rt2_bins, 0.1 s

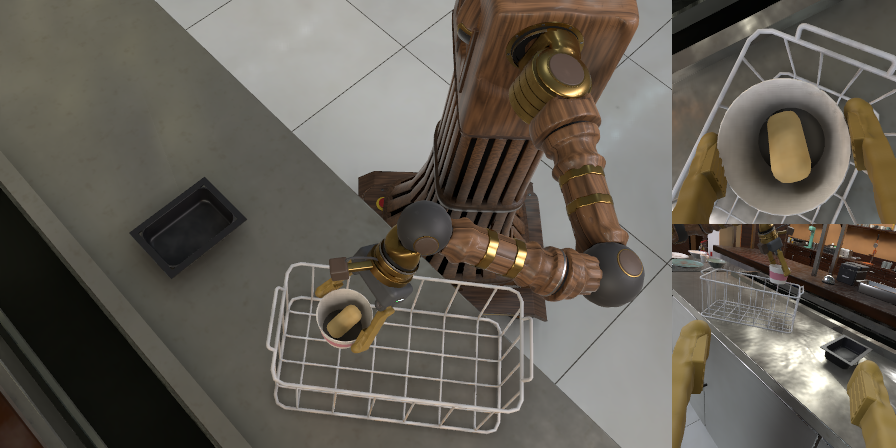R 359 -89 288, 2 100 -7, 100 -3 -8, 100. L 361 608 225, 46 30 -84, 55 -84 0, 84. Camera 408 997 1291, -3 -45 -89, -100 -2 4

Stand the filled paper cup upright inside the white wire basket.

0 128 128 128 128 128 128 0 128 127 112 128 128 128 43
